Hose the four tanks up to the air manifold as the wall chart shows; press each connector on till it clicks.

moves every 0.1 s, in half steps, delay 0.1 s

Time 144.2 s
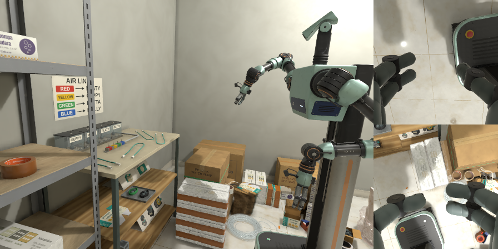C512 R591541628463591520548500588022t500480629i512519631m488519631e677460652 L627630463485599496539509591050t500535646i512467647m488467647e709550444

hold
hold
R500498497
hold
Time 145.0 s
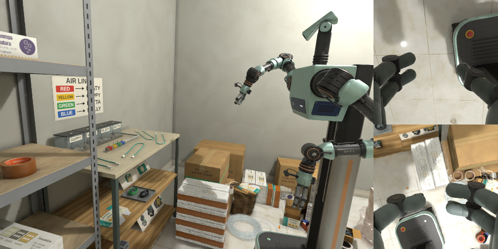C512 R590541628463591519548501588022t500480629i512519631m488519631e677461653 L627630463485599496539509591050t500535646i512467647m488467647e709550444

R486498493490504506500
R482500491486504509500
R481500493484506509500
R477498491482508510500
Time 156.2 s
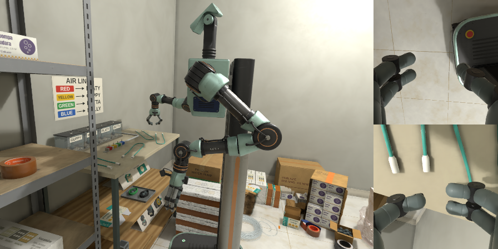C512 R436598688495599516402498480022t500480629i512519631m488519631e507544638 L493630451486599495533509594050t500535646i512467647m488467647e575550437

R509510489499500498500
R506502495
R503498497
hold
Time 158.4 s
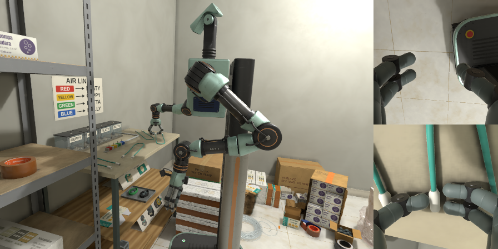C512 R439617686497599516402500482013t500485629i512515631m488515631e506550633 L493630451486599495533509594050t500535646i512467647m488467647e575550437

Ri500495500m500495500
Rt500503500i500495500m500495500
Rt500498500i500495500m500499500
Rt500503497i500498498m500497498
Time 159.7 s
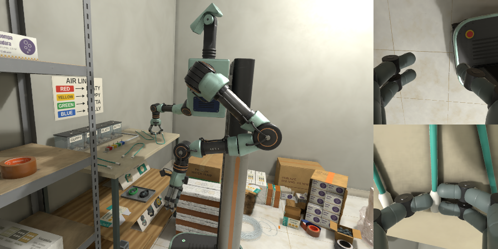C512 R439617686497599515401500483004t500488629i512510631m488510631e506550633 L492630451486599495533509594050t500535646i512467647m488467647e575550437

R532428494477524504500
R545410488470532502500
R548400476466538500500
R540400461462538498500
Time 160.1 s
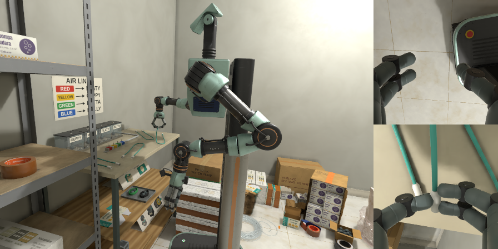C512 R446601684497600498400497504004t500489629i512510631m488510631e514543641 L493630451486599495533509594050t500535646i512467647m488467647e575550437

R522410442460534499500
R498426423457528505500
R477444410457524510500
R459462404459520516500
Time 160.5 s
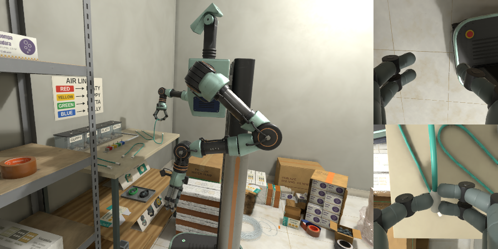C512 R449583669491595470404500528004t500489629i512510631m488510631e523531648 L493630451486599495533509594050t500535646i512467647m488467647e575550437

R446476402461518522500
R437486404464518525500
R434494409463520528500
R431502412466522531500
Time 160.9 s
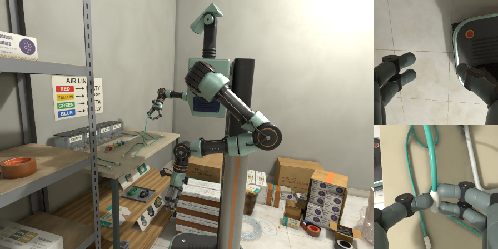C512 R436579648471580448409494541004t500489629i512510631m488510631e526531649 L493630451486599495533510594050t500535646i512467647m488467647e575550437

R428510411466524534500
R427514413466526537500
R425518414468532540500
R426520416468538540500
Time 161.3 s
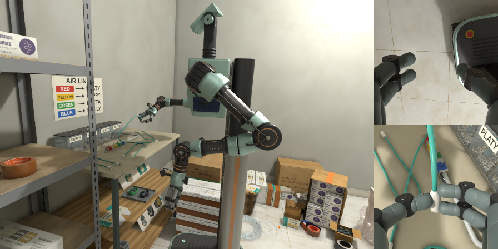C512 R419581629443555439421485560004t500489629i512510631m488510631e528540644 L493630451486599495533510594050t500535646i512467647m488467647e575550437

R429520419468542543500
R435520426469548541500
R442520437473554536500
R449518449478558529500
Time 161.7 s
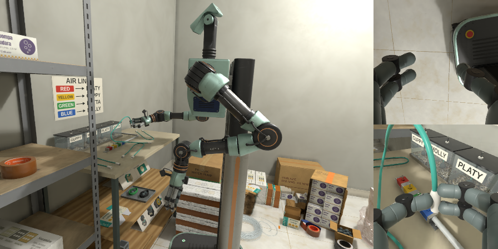C512 R403585613414520454451483585004t500489629i512510631m488510631e531559629 L493630451486599495533510594050t500535646i512467647m488467647e575550437

R458518462481560521500
R466520471484558516500
R477518482488546507500
R488514492493530501500
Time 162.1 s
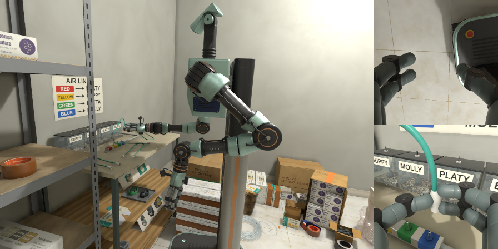C512 R394589606400503493493491599004t500489629i512510631m488510631e531576603 L493630451486599495533509594050t500535646i512467647m488467647e575550437

R495508497497518500500
R496510498499514498500
R496510498497512500500
R495504497497512500500
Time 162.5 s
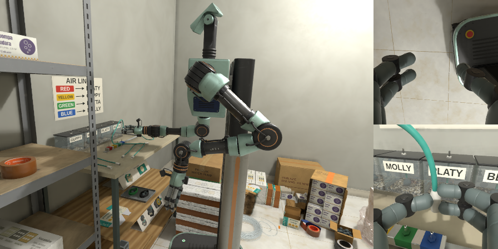C512 R393591606400503507507493600004t500489629i512510631m488510631e529579592 L493630451486599495533509594050t500535646i512467647m488467647e575550437

R495504497497514500500
R495510497497518497500
R493522495495526491500
R492530494494532487500
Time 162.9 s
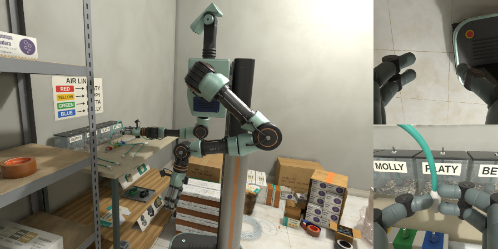C512 R391593606402504520519495598004t500489629i512510631m488510631e527580586 L493630451486599495533509594050t500535646i512467647m488467647e575550437

R495530494497528487500
R498520494498520491500
hold
R500500500499502498500
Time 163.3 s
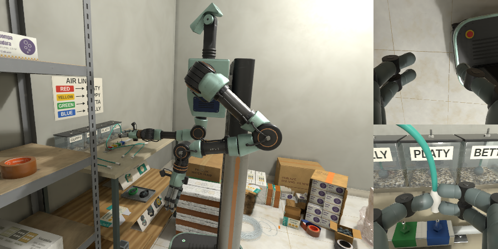C512 R390599605408513536536496593004t500489629i512510631m488510631e523581575 L492631450486599495533509594050t500535646i512467647m488467647e575550437

R501498502
hold
hold
hold
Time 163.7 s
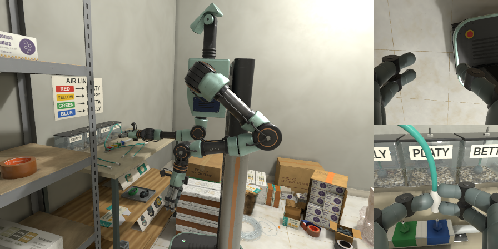C512 R390599605408513537536496593004t500489629i512510631m488510631e522581574 L493630451486599495533509594050t500535646i512467647m488467647e575550437

hold
hold
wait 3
R501502502
R501508502
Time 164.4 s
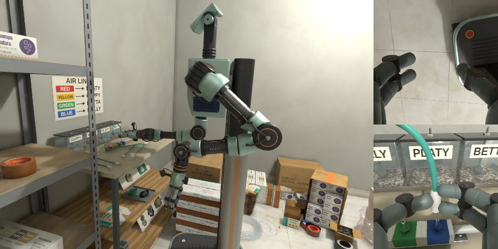C512 R390599605408513537536496593004t500489629i512510631m488510631e522581574 L493631451486599495533509594050t500535646i512467647m488467647e575550437

R501512502
R503512500
R503512500
R503512500499500498500
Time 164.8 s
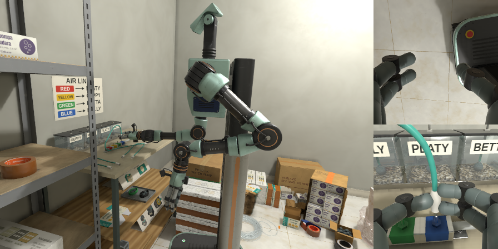C512 R391601605408513537536496593004t500489629i512510631m488510631e522581574 L493630451486599495533509594050t500535646i512467647m488467647e575550437

R501512502
R501514502
R500512500
R500508500
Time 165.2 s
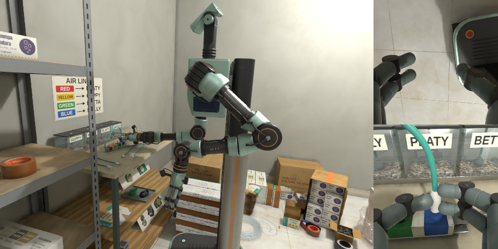C512 R391604605408514537536496593004t500489629i512510631m488510631e522581575 L493630451486599495533509594050t500535646i512467647m488467647e575550437

R501506502
R501506502
hold
hold
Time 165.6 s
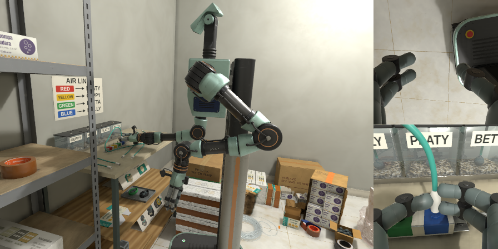C512 R391605605408514537536496593004t500489629i512510631m488510631e522581575 L493631450486599495533509594050t500535646i512467647m488467647e575550437

R500510500
R500514500
R501520502
R501524502
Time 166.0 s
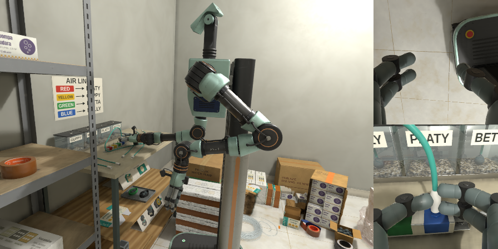C512 R391606605408513537536496593004t500489629i512510631m488510631e521581575 L493630450486599495533509594050t500535646i512467647m488467647e575550437

R500528500
R500526500
hold
hold
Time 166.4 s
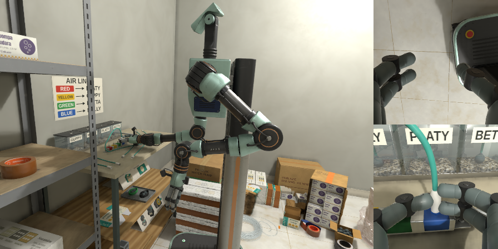C512 R391607605408512537537496593004t500489629i512510631m488510631e520581575 L493630450485599495533509594050t500535646i512467647m488467647e575550437

R501518502
R501512502
R501508502
R501504502
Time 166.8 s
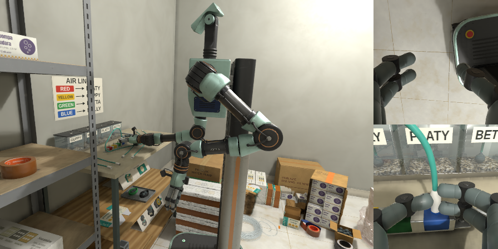C512 R391607605408513537536496593004t500489629i512510631m488510631e521581575 L493631450486599495533509594050t500535646i512467647m488467647e575550437

hold
R500502500
hold
hold
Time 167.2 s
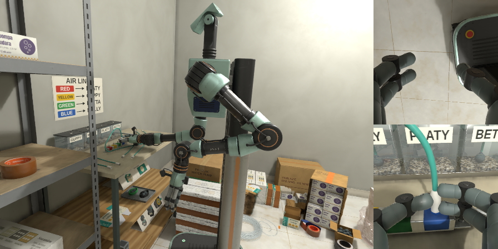C512 R391607605408514537536496593004t500489629i512510631m488510631e521581575 L493630450486599495533509594050t500535646i512467647m488467647e575550437

R500500500
R500496500
hold
R500498500i500482489
Rt500514490i500488492m500488492
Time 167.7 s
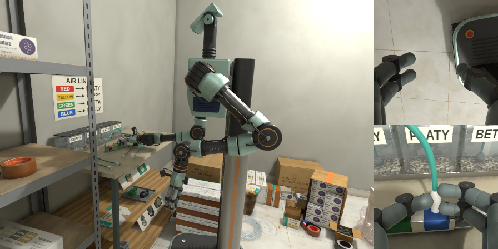C512 R391607605408514537536496593004t500489629i512510631m488510631e521581575 L493630451486599495533509594050t500535646i512467647m488467647e575550437

Rt500501497i500500497m500500497
Rt500492500i500508499m500508499
Rt500491501i500510500m500510500
Rt500491502i500509501m500509501
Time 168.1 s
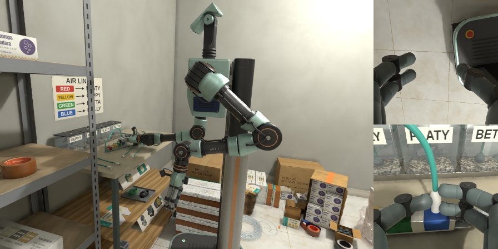C512 R391607605408514537536496593008t500487628i512512630m488512630e521581575 L493630451486599495533509594050t500535646i512467647m488467647e575550437

Rt500496501i500504501m500504501
hold
hold
R500500500
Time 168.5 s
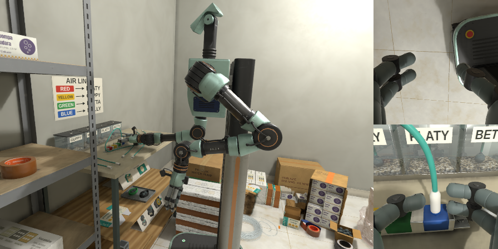C512 R391607605408514536536496593022t500480629i512520631m488520631e521581575 L493630451486599495533509594050t500535646i512467647m488467647e575550437

hold
Rt500498501
hold
R502500499
R516500494501500502500
R535498486501496502500
R566494479501488502500t500501500
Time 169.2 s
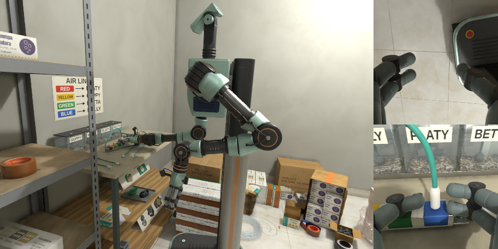C512 R393607604408514536536496593024t500479630i512520631m488520631e523581574 L492631451486599495533509594050t500535646i512467647m488467647e575550437

R589494478504478502500
R583496490509466498500
R565496503515456493500
R542494506516460491500
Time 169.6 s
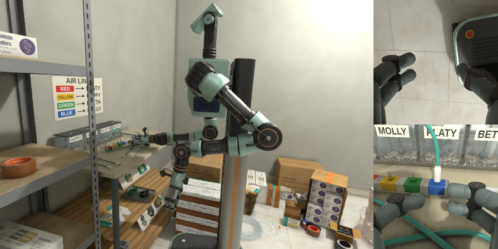C512 R410606600402514517516491598023t500480630i512519631m488520631e541580579 L493630450486599495533509594050t500535646i512467647m488467647e575550437

R521496506514472491500
R509498505511482491500
R507498505509484492500
R508498506509484492500
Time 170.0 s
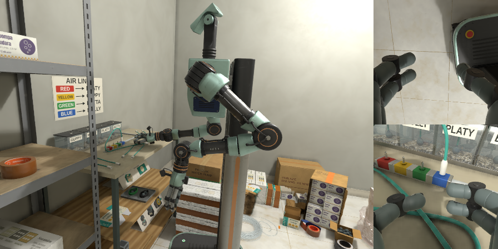C512 R415607602402519499495481598023t500480630i512519631m488520631e549576594 L493630451486599495533509594050t500535646i512467647m488467647e575550437

R509498508509484492500
R509498508511482491500
R516500516519470482500
R523504528525460471500
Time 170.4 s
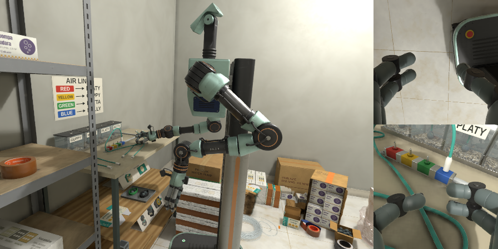C512 R417607603405527486479474594023t500480630i512519631m488520631e550573603 L493630451486599495533509594050t500535646i512467647m488467647e575550437

R532506541530458461500
R537506550532460455500
R546504561533468449500
R551502570533476446500
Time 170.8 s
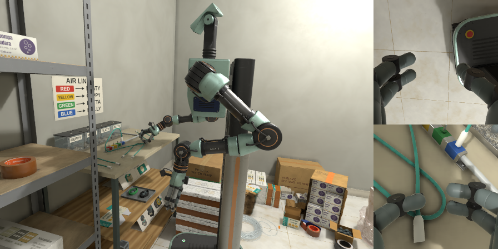C512 R425609613426560470443467575023t500480630i512519631m488520631e547559626 L493630451486599495533509594050t500535646i512467647m488467647e575550437

R559498576532486445500
R564494579532494445500
R568490578529502447500
R573488580529510447500
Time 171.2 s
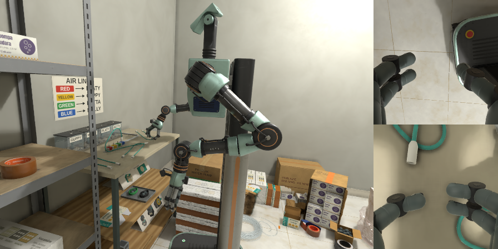C512 R439609630460590483425478562023t500480630i512519631m488520631e541543641 L493630451486599495533509594050t500535646i512467647m488467647e575550437

R577488576527516448500
R579488572527522451500
R577488566525528455500
R576490562525532461500
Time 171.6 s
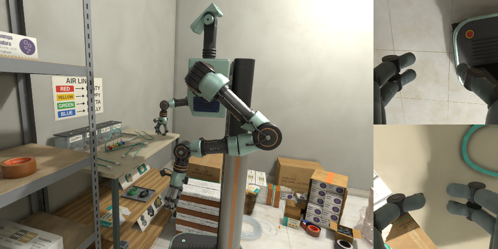C512 R457607648495600505429493570023t500480630i512519631m488520631e538534646 L493630451486599495533509594050t500535646i512467647m488467647e575550437

R568494553523534468500
R557496543521532472500
R539498528515522480500
R523498515509514489500
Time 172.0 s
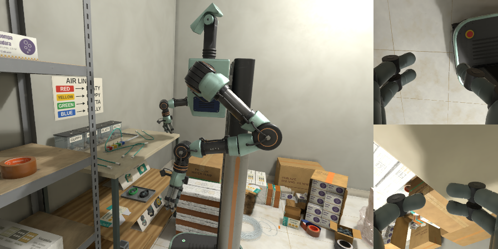C512 R471606660521596519446495584023t500480630i512519631m488520631e537535646 L493630451486599495533509594050t500535646i512467647m488467647e575550437

R512500505
R506500500502502499500
hold
hold
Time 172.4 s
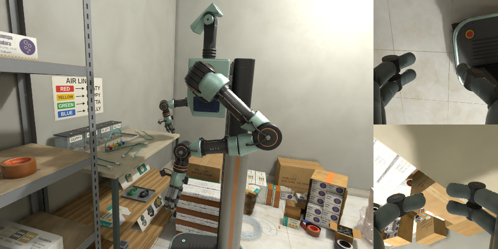C512 R474606662525595521450495586023t500480630i512519631m488520631e537536646 L493630451486599495533509594050t500535646i512467647m488467647e575550437

hold
R500490497e499496498 L500492497e500494500
R500476497e499482498 L500478497e500480500
R500462497e500466500 L502464499e500466500
R502452499e500454503 L502454499e502458499
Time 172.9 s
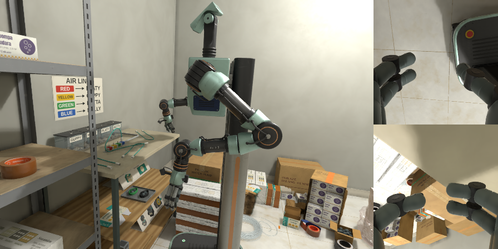C512 R474603661525595521450495586023t500480630i512519631m488520631e537534646 L493628451486599495533510594050t500535646i512467647m488467647e575548437

R502446499e500446506 L500448500e500454497
R500450497e500450503 L499452498e500456497
R500454497e500456500 L500456497e499458498
R502456499e500460500 L500458497e500458500
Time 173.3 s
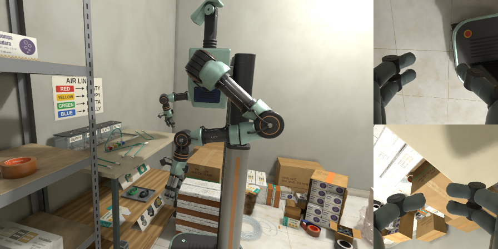C512 R474593661525595521450494586023t500480630i512519631m488520631e537523646 L493617451486599495533509594050t500535646i512467647m488467647e575538436

R502456499e500460500 L500458500e501458502
R502456499e500460500 L500458500e501458502
R500460497e500464497 L502462499e500460503
R500472497e501478492 L500474497e498464504
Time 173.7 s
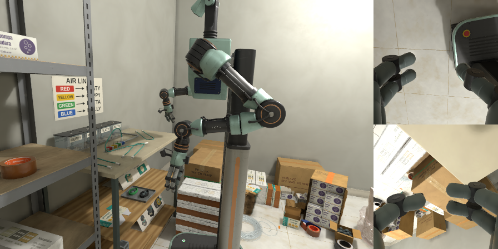C512 R474583661525595521450495586023t500480630i512519631m488520631e537513646 L493608451486599495533509594050t500535646i512467647m488467647e575529436

R500486500 L499486498
hold
hold
R500496497
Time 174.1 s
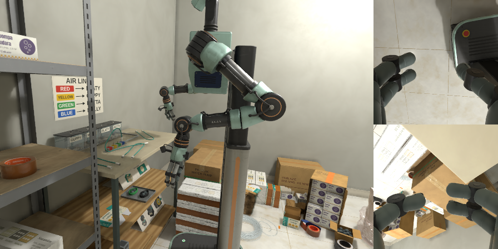C512 R474580661525595521450495586023t500480630i512519631m488520631e537511645 L492604451486599495533509594050t500535646i512467647m488467647e575524437

R500496497
hold
B503506504
B508517511
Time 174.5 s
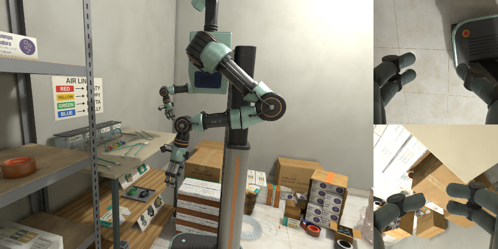C512 R474580661525595521449495586023t500480630i512519631m488520631e537510645 L493604451486599495533510594050t500535646i512467647m488467647e575524437

B515530518
B520540524
L494504490 B523549530
B525554533
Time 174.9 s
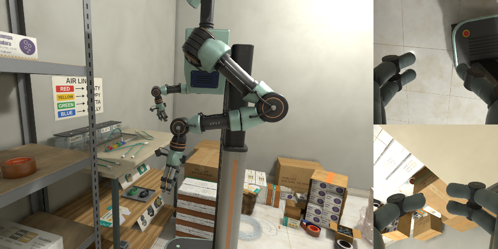C512 R456580644524595522444495583023t500480630i512519631m488520631e523510635 L488604435486599494527510596050t500535646i512467647m488467647e572524427

B525554533
B524551532
B521544528
B516534521
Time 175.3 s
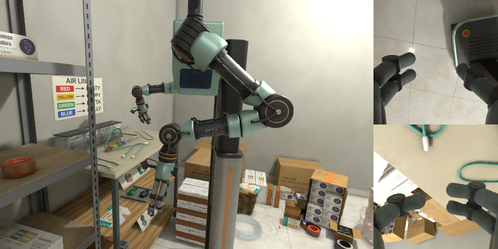C512 R430580612522594525436495577023t500480630i512519631m488520631e498511610 L483605408487599493518509598050t500535646i512467647m488467647e567524410

B511523514
B505510507
hold
hold
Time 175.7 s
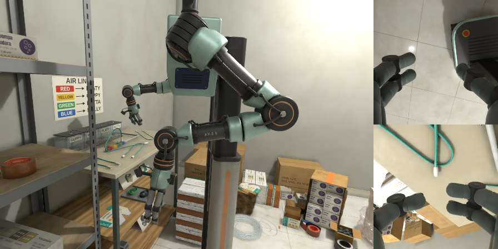C512 R421579600521594526434494574023t500480630i512519631m488520631e487510598 L482605397487599493514509599050t500535646i512467647m488467647e566524401

hold
hold
hold
hold
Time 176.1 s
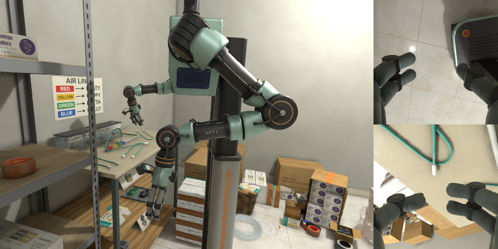C512 R422580602521595525434495575023t500480630i512519631m488520631e487510598 L482604399487599492514510599050t500535646i512467647m488467647e566524401

hold
hold
hold
R505508503497500500500
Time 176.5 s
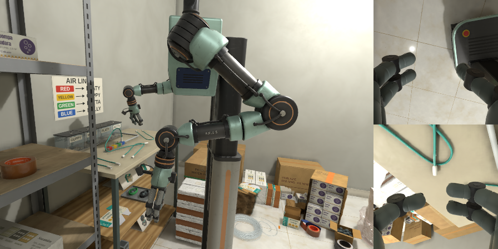C512 R422580601521595525434495575023t500480630i512519631m488520631e487510598 L482604399487599492514509599050t500535646i512467647m488467647e565524401

R511520509494498500500
R520542520491498502500
R527560529487498503500
R531568534487498506500
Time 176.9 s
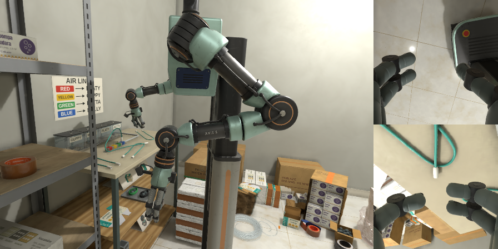C512 R425587605520596520433498574023t500480630i512519631m488520631e489509599 L482604398487599492514509599050t500535646i512467647m488467647e566524401

R531568537486498509500
R527558532489498509500
R521542522495500509500
R513526512498500507500
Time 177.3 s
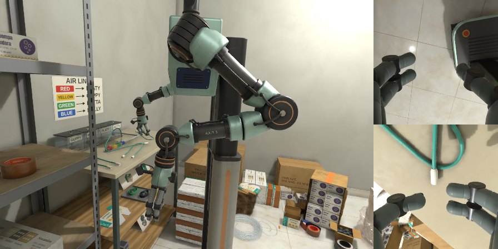C512 R431601612514598512432501573023t500480630i512519631m488520631e493508600 L482604399487599492514510599050t500535646i512467647m488467647e566524401

R507514505498500504500
R503506500
R502500499
hold
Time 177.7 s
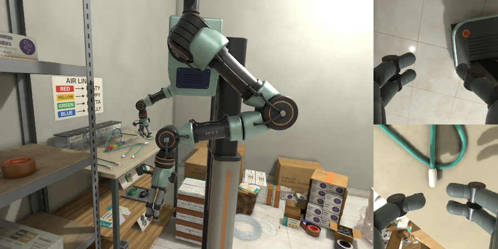C512 R433605614512599510432500574023t500480630i512519631m488520631e495508599 L482604399487599492514509599050t500535646i512467647m488467647e566524401

hold
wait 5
R499508496504502505500
R499522493511504509500
R502534490514504514500
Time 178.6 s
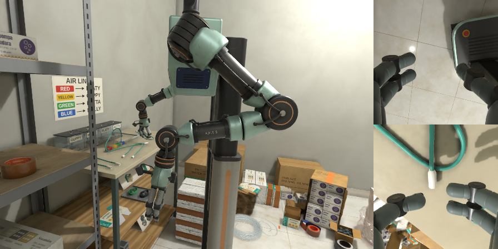C512 R432606613510599513433497574023t500480630i512519631m488520631e495509599 L482604399487599492514509599050t500535646i512467647m488467647e566524401

R502538490514504514500
R500532494509504511500
R497524497
R497516500
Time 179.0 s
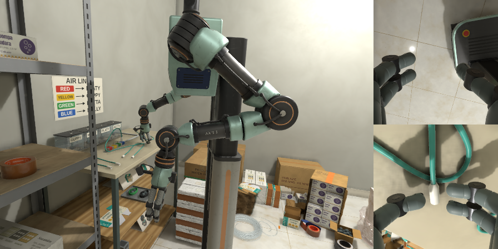C512 R432614612502598520436485575023t500480630i512519631m488520631e499516595 L482604399487599492514509599050t500535646i512467647m488467647e566524401

R499510498
hold
hold
R502498499t500504500i500496500m500495500
Rt500505500i500495500
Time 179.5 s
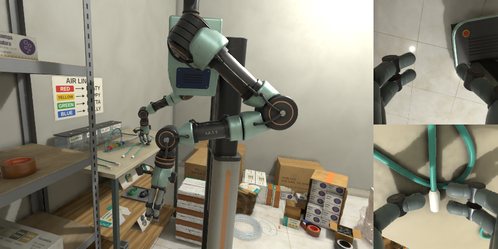C512 R432616612502598520436485575023t500480630i512519631m488520631e499519593 L482604399487599492514509599050t500535646i512467647m488467647e566524401

Ri500495500m500495500
Rt500503500i500495500m500495500
Rt500503500i500495500m500495500
Rt500503500i500495500m500495500
